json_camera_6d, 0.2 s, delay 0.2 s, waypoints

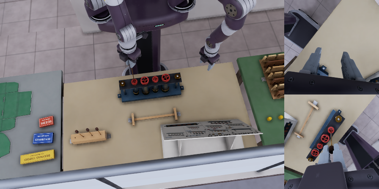R -52 -144 1177, 4 41 91, -78 -55 28, 13. L 348 -165 1399, 5 40 92, 61 72 -35, 50. Base. Camera 2162, -5 -40 -91
{"right": {"position": [-0.052, -0.144, 1.177], "rotation": [-0.619, 0.725, -0.302, -0.784, -0.551, 0.284], "gripper": 0.013}, "left": {"position": [0.348, -0.165, 1.399], "rotation": [0.793, -0.574, 0.204, 0.607, 0.715, -0.347], "gripper": 0.050}, "base": [0.000, 0.000, 0.000]}

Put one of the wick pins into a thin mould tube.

{"right": {"position": [-0.051, -0.134, 1.200], "rotation": [-0.617, 0.733, -0.285, -0.785, -0.551, 0.282], "gripper": 0.000}, "left": {"position": [0.348, -0.165, 1.400], "rotation": [0.793, -0.573, 0.209, 0.608, 0.716, -0.345], "gripper": 0.050}, "base": [0.000, 0.000, 0.000]}
